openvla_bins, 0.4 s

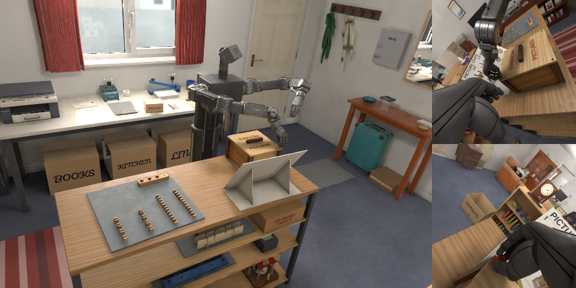R 398 2 1915, -7 88 47, 70 38 -60, 10, tips 13 28 104, 17 50 105, 3 51 104, -10 44 102, -23 47 92. L 511 -204 2074, -9 87 48, 48 -39 79, 81, tips 13 10 103, 18 -89 104, 3 -90 105, -11 -90 102, -24 -88 86. Base. Camera 1079, 9 -87 -48

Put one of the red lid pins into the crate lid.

128 129 128 128 128 128 36 127 115 132 128 137 131 127 133 130 128 129 128 128 129 128 128 128 128 128 128 128 255 128 128 128 128 128 128 128 128 128 128 128 128 128 128 128 128 128 128
